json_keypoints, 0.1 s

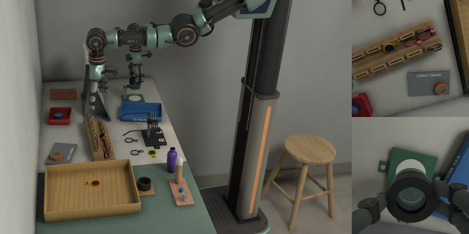R 402 -282 115, 0 0 -100, -19 98 0, 46, tips 0 -32 145, 12 31 146, -12 32 146. L 636 103 236, 0 0 -100, 44 90 0, 126, tips 0 75 145, 12 -74 147, -12 -74 147. Base. Camera 866 1666 1065, -29 -82 -50, -95 30 6
{"right": {"points": [402.2, -282.3, 234.7, 408.1, -314.6, 114.6, 395.5, -249.5, 114.8], "thumb": [0.0, -31.9, 144.8], "index": [11.5, 31.1, 146.5], "middle": [-11.5, 31.8, 146.3]}, "left": {"points": [636.3, 102.7, 355.7, 667.9, 168.7, 235.8, 604.1, 37.3, 235.7], "thumb": [0.0, 75.1, 145.4], "index": [11.5, -74.1, 146.5], "middle": [-11.5, -74.1, 146.5]}, "base": [0.0, 0.0, 0.000]}

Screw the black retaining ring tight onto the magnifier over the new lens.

{"right": {"points": [402.2, -281.7, 235.5, 394.7, -306.4, 115.6, 409.8, -257.2, 115.5], "thumb": [0.0, -1.8, 134.3], "index": [11.5, 6.6, 139.4], "middle": [-11.5, 7.3, 139.3]}, "left": {"points": [636.3, 102.8, 355.8, 667.9, 168.9, 235.9, 604.1, 37.4, 235.7]}, "base": [0.3, -0.1, 0.000]}
